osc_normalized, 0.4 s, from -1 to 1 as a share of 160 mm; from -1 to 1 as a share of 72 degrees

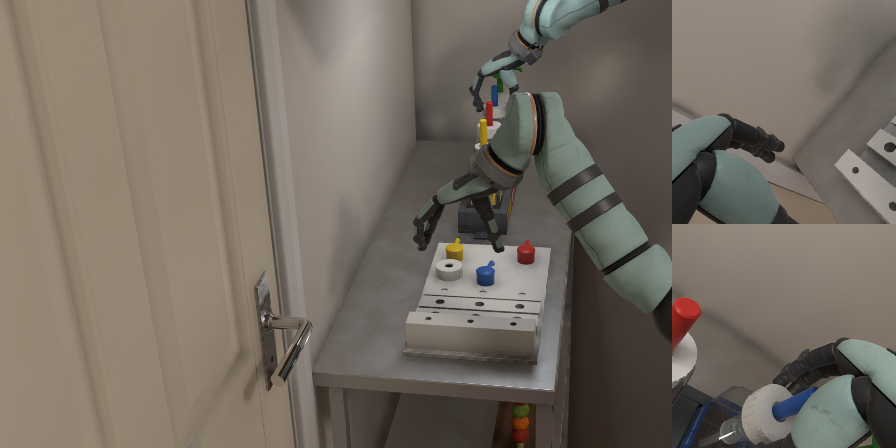R 609 -320 154, -1 0 -100, 99 -12 -1, 48, tips 13 9 105, 20 69 105, 6 69 105. L 490 292 191, 0 1 -100, -100 -9 0, 81, tips 13 10 103, 18 -89 104, 3 -89 105. Base. Camera 121 1466 828, 38 -81 -44, -92 -39 -7

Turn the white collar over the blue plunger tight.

[0.003, -0.006, -0.001, -0.002, 0.002, 0.554, -0.20, 0.000, 0.000, 0.000, 0.000, 0.000, 0.000, 0.000, 0.000, 0.000, 0.001, -0.002, 0.000, 0.000, 0.000, 0.000, -1.00, 0.000, 0.000, 0.000, 0.000, 0.000, 0.000, 0.000, 0.000, 0.000, 0.000, 0.000, 0.000]
